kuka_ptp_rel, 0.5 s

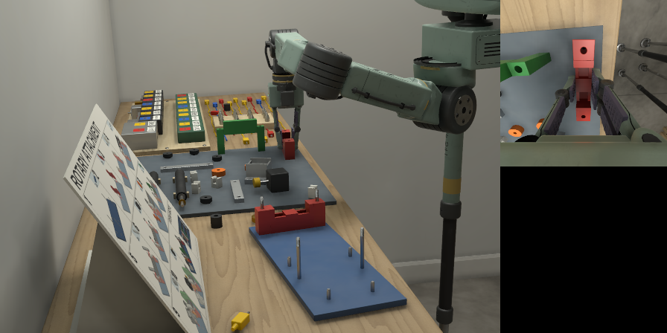R joints -22 109 77 123 67 90 1, 505 -264 40, 0 0 -100, -97 24 0, 24. Torso joints 589. Base. Camera 1058 1336 483, -26 -92 -29, -96 29 -5

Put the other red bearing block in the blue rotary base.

PTP_REL {A1 -8.63, A2 2.18, A3 -7.16, A4 0.12, A5 -5.66, A6 4.02, A7 -1.18}
GRIP(14.8)
